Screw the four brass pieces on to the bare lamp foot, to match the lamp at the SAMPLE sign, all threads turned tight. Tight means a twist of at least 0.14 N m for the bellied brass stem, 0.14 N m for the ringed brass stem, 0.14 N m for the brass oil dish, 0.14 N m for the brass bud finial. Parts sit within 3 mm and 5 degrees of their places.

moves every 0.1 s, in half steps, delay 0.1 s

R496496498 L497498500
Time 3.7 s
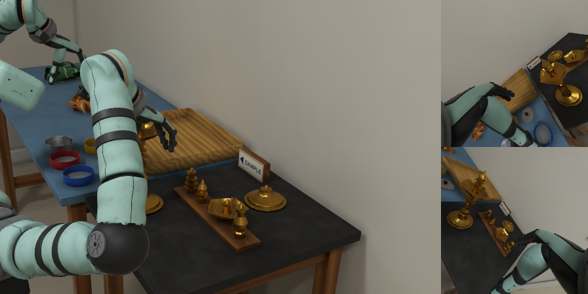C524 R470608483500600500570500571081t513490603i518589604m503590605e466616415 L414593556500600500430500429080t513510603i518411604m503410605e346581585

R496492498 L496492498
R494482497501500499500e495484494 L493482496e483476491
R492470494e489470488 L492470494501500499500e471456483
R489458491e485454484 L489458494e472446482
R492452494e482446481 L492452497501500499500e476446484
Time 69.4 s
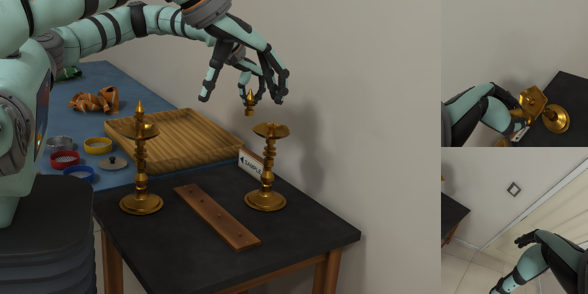C524 R510555417500600500599500517081t513490603i518589604m503590605e431532368 L532603559499600499410499456013t513477604i518451604m504450605e451564597

L562506513
L542510510
L518514505
L503516500
hold
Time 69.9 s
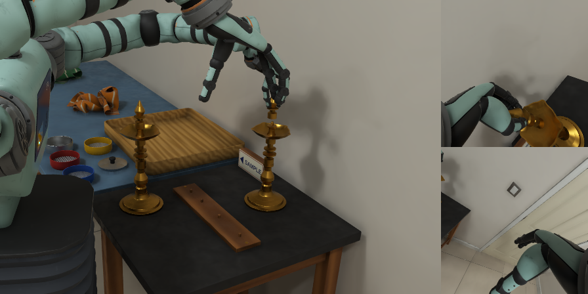C524 R510555417500600500599500517081t513490603i518589604m503590605e431533368 L540606561500600500410500456013t513477604i518451604m504450605e457568593

Li499507498m500507497
hold
hold
L497498503
L498498504
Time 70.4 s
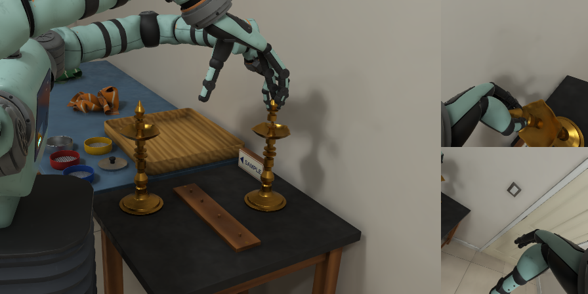C524 R510555417500600500599500517081t513490603i518589604m503590605e431532368 L540607561500600500410500456013t513477604i517451605m503450605e457568593

L498498504
L498498504
hold
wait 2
L499498499
hold
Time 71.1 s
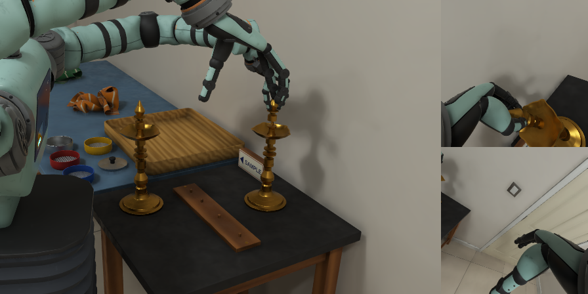C524 R510555417500600500599500517081t513490603i518589604m503590605e431532368 L541607561500600500410500456013t513477604i517451605m503450605e457569593

L500500500
hold
L497502500
L497504500
hold
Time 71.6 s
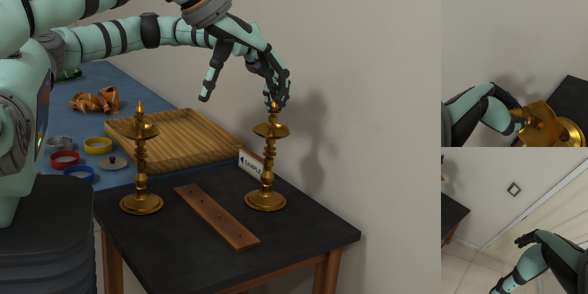C524 R510555417500600500599500517081t513490603i518589604m503590605e431532368 L541608561500600500410500456013t513476604i517451605m503450605e457569593

hold
L497500500
hold
hold
L497496500
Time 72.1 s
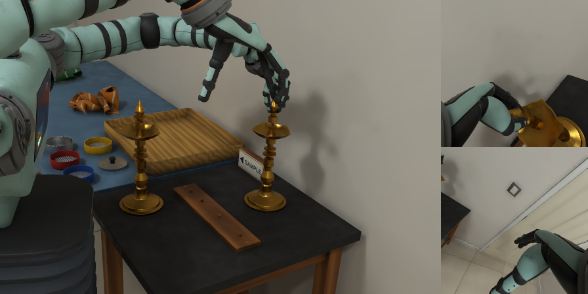C524 R509555417500600500599500517081t513490603i518589604m503590605e431532368 L541608561500600500410500456012t513476604i517452605m503450604e457569593

L497492500
L497488500
L497488500
hold
L496494501
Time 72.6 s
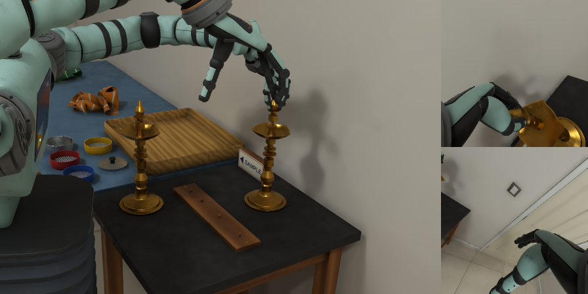C524 R509555417500600500599500517081t513490603i518589604m503590605e431532368 L541607561500600500410500456012t513476604i517452605m503450605e457569593

hold
hold
L497498500
Le503498497
L496500501
L496500501
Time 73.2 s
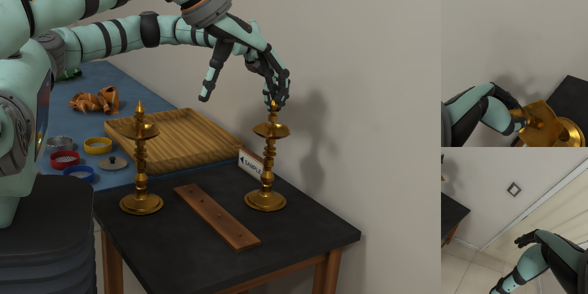C524 R510555417500600500599500517081t513490603i518589604m503590605e431533368 L541608561500600500410500456012t513476604i517452605m503450605e457568593

L497502500
L497504500
hold
hold
hold
L496500498
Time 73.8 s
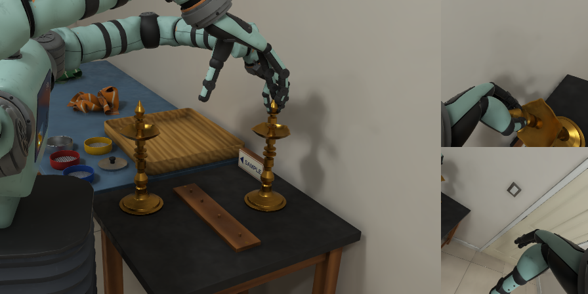C524 R510555417500600500599500517081t513490603i518589604m503590605e431533368 L541609561500600500410500456012t513476604i517452605m503450605e457569593

L497504497
L497504497
L497502497500504500500
L496500498500526500500
L496500498499552501500
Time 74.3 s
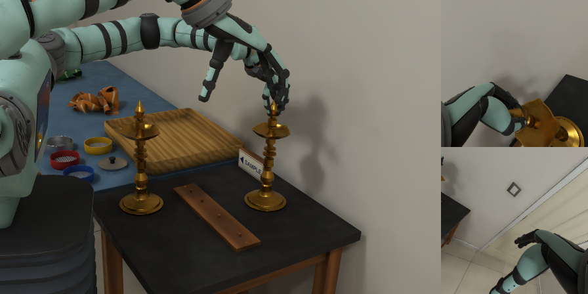C524 R510555417500600500599500517081t513490603i518589604m503590605e431533368 L541610560500600500407500464012t513476604i517452605m503450604e456570594

L494500500499572501500t499488497
L494500500499586501500
L494500500500592500500
L493500501499594499500
L494500503497594500500
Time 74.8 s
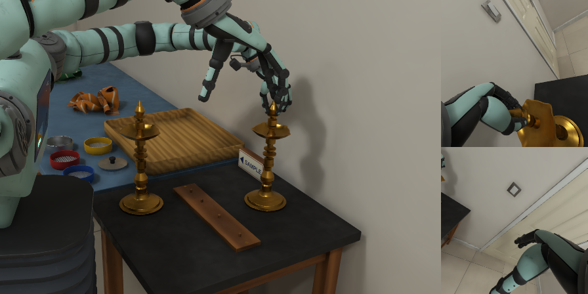C524 R509555417500600500599500517081t513490603i518589604m503590605e431533368 L540610560500600501409499541012t513476604i517452605m503450604e452577598

L496500501499594501500
L496500501500594500500
L496500504500590500500
L497500503499580501500
L497500503500564500500
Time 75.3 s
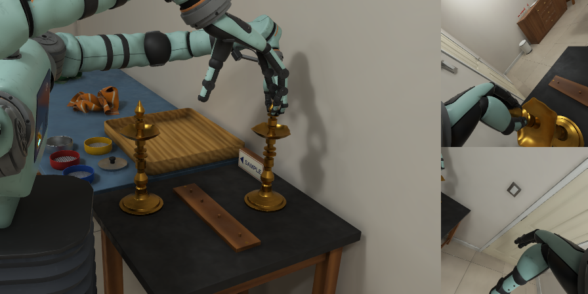C524 R509555417500600500599500517081t513490603i518589604m503590605e431533368 L539610560499600500471500596012t514476604i517452605m503450604e464579584

L496500501500536500500t497488497
hold
hold
hold
Lt498491497i500505498m501505498
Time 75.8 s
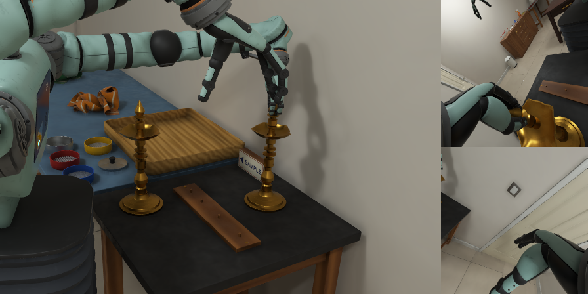C524 R509555417500600500599500517081t513490603i518589604m503590605e431533368 L539610560500600499486501599012t513476604i517452605m503450604e468577577

L499500501501492499500t499497499i500502499m500502499
L499500501501468499500t500501500i500499500m500499500
L500498503500440500500t500501500i500498500
L500496503500416500500t500501500i500498500m500498500e444508575
L500496503500400500500t500502500i500498500m500497500
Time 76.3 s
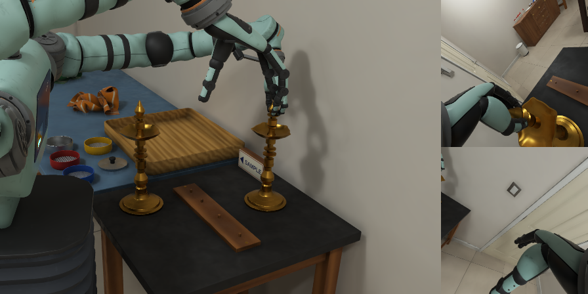C524 R510555417500600500599500517081t513490603i518589604m503590605e431533368 L540610560499600501447499585017t513479604i518449605m503449604e459580590

L499494501499394499500t500504500i500494500m500494500
L497494500499392499500t500503500i499491500m500494501
L499494499499392499500t500501500m500495501
L500496500500394497500i500497500
L500498500500394497500
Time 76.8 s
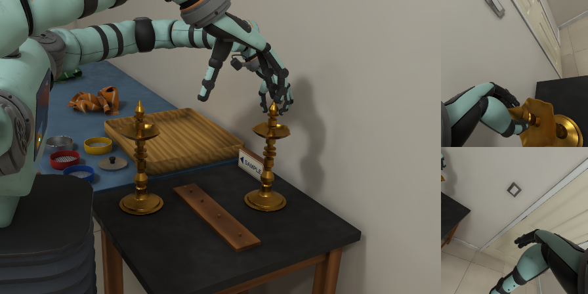C524 R509555417500600500599500517081t513490603i518589604m503590605e431532368 L540610561499600500401499489028t513481604i517440605m503441605e453571597

L500496500500392500500
L500496500500392500500
L497496500503396500500
L497494500504408499500
L497494500503428500500
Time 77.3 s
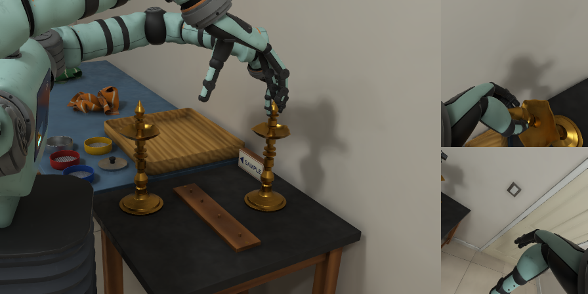C524 R510555417500600500599500517081t513490603i518589604m503590605e431532368 L541610561500600499445499416027t513481604i518441605m503441605e464563583

L496496501501460501500
L496496501501486501500
hold
hold
hold
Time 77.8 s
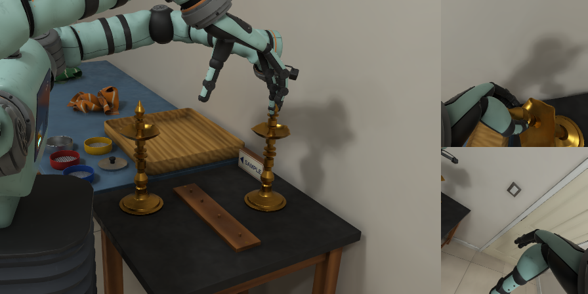C524 R509555417500600500599500517081t513490603i518589604m503590605e431532368 L540609561500600500462500408027t513481604i518441605m503441605e466562578

hold
L499498501
L499500501
hold
hold
hold
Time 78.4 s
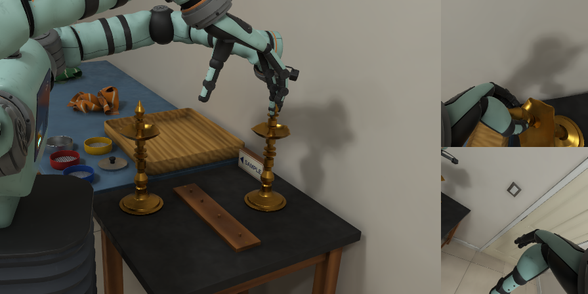C524 R510555417500600500599500517081t513490603i518589604m503590605e431532368 L541610561500600500462500408027t513481604i518441605m503441605e466562578

Lt500495500i500504500m500505500
hold
Lt500495500i500504500m500505500
Lt500496500i500504500m500505500
Lt500501500i500504500m500505500
Li500504500m500505500
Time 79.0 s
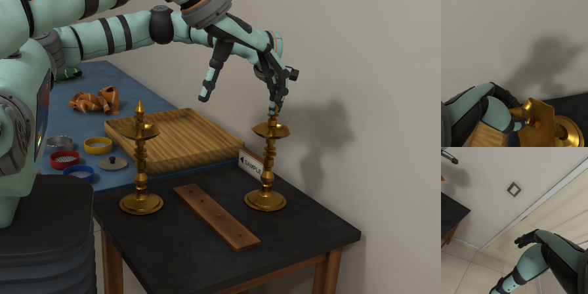C524 R509555417500600500599500517081t513490603i518589604m503590605e431532368 L541610561500600500462500408017t513477605i518447605m503448606e466562578

Li500504501m500501500
Li500504500
Li500506500
Lt500497499i500503499m500502499
Lt500493499i500505498m500503499
Lt500489498i499507497m500504499
L494496500500516500500t501488497i499508497m501505498
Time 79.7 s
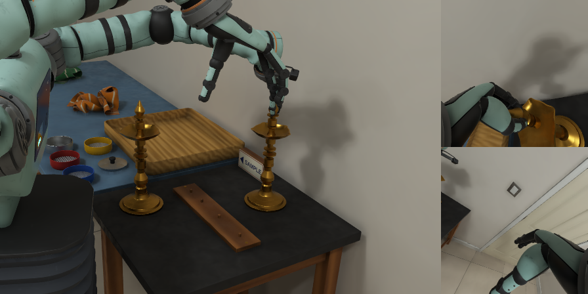C524 R510555417500600500599500517081t513490603i518589604m503590605e431532368 L541610561500600500462500408014t513477604i518451606m503449605e466562578

L494496500500544500500m501506498
L496496501499572499500t500489497
L494496500497594500500t499490497i499509497
L494496500497606500500
L494496500499608499500e454530556
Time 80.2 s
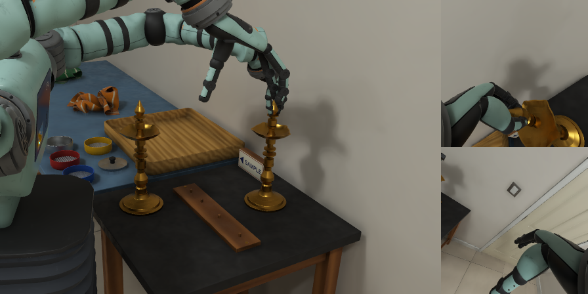C524 R510555417500600500599500517081t513490603i518589604m503590605e431533368 L540610561499600500416499446013t514476604i517451606m504449605e457568592

L494496500499608499500
L494496500499610499500
L496496501497610500500
L496496504497608500500
L496496504499608499500
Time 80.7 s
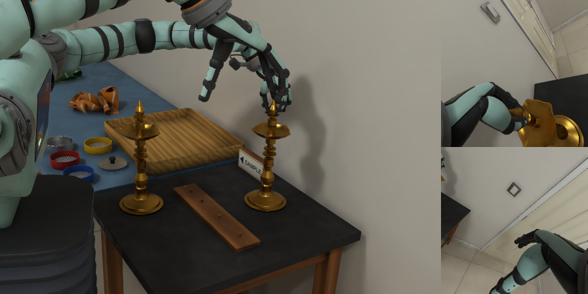C524 R509555417500600500599500517081t513490603i518589604m503590605e431533368 L540610560499600501411499545013t514476604i517451606m504450605e453577597

L497496503500608500500
L496496501499600501500
L497496503499584501500
L497496503500558500500t497489497i500509497
L496496501501528499500
